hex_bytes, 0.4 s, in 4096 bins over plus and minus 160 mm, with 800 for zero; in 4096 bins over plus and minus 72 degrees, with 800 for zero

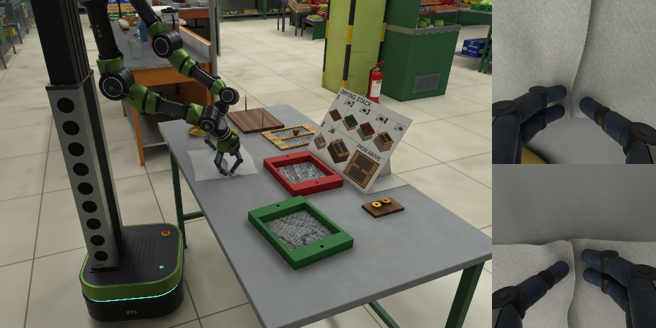R -77 730 1343, -3 100 -1, -95 -3 -32, 13, tips 0 -14 143, 12 16 145, -12 16 145. L -134 731 1564, 4 100 1, -95 4 -31, 14, tips 0 14 143, 12 -16 145, -12 -17 145. Base. Camera 746, -1 46 89, 100 1 0

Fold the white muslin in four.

7ED7FF7F8800800800EE48008327F68007CE7FD8007D47FF8087F67F2800800800F208007AB7E28008447EE8008477ED800800800
